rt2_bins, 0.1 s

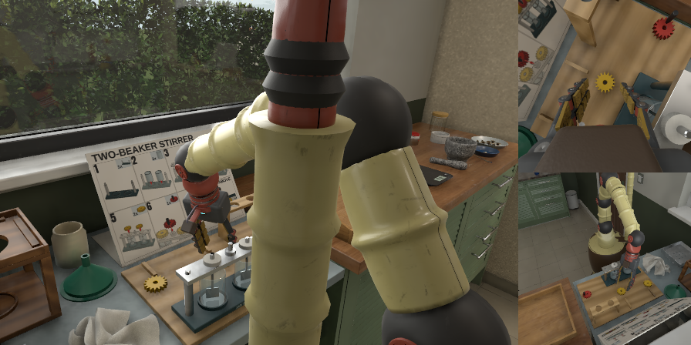R 606 134 76, 31 -20 -93, -55 -84 0, 65. Base. Camera -194 260 601, 89 -25 -38, -25 -97 4

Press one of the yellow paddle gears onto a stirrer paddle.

0 129 127 125 128 128 128 129 128 128 128
